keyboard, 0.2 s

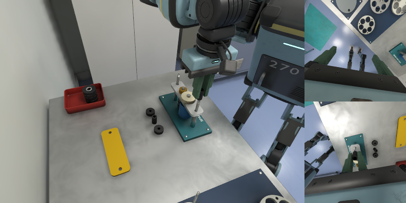R 127 336 372, 0 100 -1, -94 0 -35, 15. L 366 275 159, 0 100 0, -78 0 63, 110. Base. Camera 491, 0 71 71, 100 -1 0

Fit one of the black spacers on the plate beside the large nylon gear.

R> f1 x15
